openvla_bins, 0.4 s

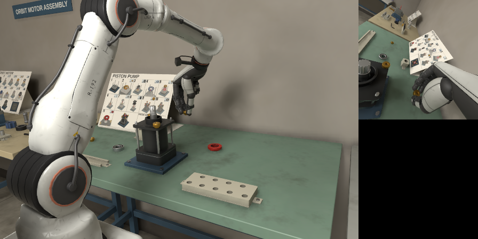R 27 -38 1107, 7 95 29, -51 -22 83, 14, tips 21 48 176, 34 82 178, 8 85 178, -14 60 80, -31 59 72. Base. Camera 432, -5 -96 -28

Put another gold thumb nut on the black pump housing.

98 120 70 127 123 127 0 128 128 128 128 128 128 128 128 128 128 128 128 128 128 128 128 128 128
